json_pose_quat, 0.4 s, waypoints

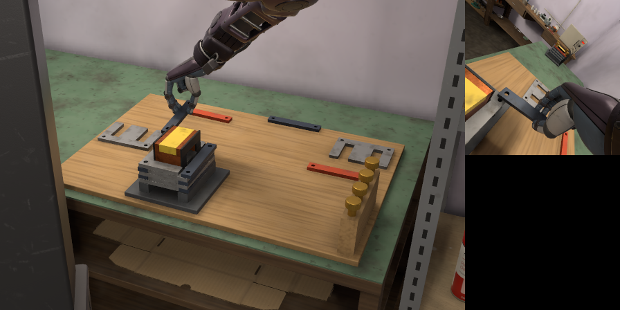R 419 -314 110, 0 0 -100, 54 84 0, 14, tips 12 25 104, 20 52 105, 4 52 104, -9 36 47, -18 35 43. Base. Camera -756 -202 700, 85 -15 -51, -17 -98 1
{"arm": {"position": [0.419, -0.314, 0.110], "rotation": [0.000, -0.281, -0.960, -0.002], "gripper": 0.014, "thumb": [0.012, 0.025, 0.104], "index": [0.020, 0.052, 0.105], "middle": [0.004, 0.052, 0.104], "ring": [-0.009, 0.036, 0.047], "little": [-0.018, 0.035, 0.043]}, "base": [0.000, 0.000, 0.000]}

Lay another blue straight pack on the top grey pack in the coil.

{"arm": {"position": [0.385, -0.294, 0.103], "rotation": [0.041, -0.274, -0.961, -0.022], "gripper": 0.000, "thumb": [0.014, 0.046, 0.096], "index": [0.018, 0.040, 0.101], "middle": [0.004, 0.044, 0.101], "ring": [-0.009, 0.036, 0.046]}}
